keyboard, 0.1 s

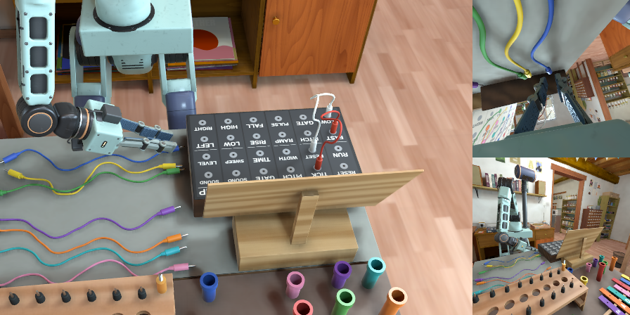R -115 892 805, 81 52 28, -32 0 95, 21. Base. Camera 933, 4 76 65, 100 -5 0

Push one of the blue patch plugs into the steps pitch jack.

> d1 f5
